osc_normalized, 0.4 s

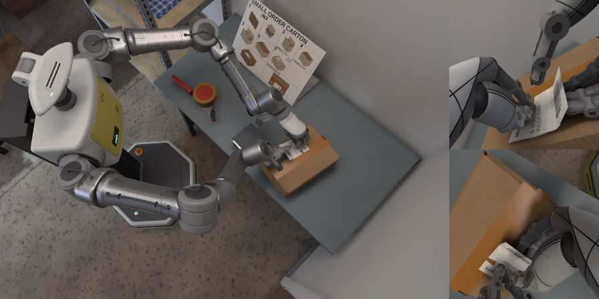R 748 -78 155, 77 47 -43, -37 -22 -90, 25, tips 15 31 134, 25 72 136, 7 72 136, -11 71 131. L 801 -43 128, 22 -23 -95, -68 66 -32, 0, tips 19 -53 131, 26 -58 136, 5 -47 131, -11 -55 132. Base. Camera 574 -466 1374, -5 32 -95, 100 -4 -7

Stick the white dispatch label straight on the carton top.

[0.001, -0.001, -0.002, 0.000, 0.000, 0.000, 0.53, 0.000, 0.000, 0.000, 0.000, 0.000, 0.000, -0.001, -0.006, 0.000, 0.000, 0.000, 0.000, -0.001, -0.001, -0.004, 0.004, -0.006, 0.002, 1.00, -0.003, 0.086, 0.042, 0.015, -0.043, 0.030, 0.006, -0.013, 0.010, 0.000, 0.012, 0.000, 0.000, 0.000, 0.000]
